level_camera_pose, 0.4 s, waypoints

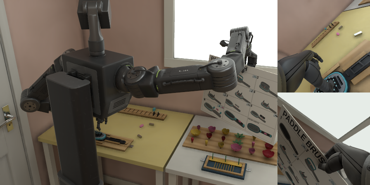R 456 475 1305, 0 100 0, 68 0 73, 0, tips 12 30 105, 16 42 105, 4 41 103, -11 38 102, -23 41 92. L -242 879 1544, 0 100 0, -40 0 -92, 41, tips 14 -4 100, 12 -79 103, 5 -36 62, -8 -34 56, -18 -33 50. Base. Camera 1758, -1 40 92, 100 4 0
R614619576500600500568500573000t500500500i500500500m500500500r500500500l500500500 L440720636500600500460500408041t500500500i500500500m500500500r500500500l500500500 B500500500

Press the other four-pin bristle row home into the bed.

R614619576501600500568500573000t500515494i500490496m500499499r501498499 L440720636500600500460500408060t499515503i501490501m500500501l500500501
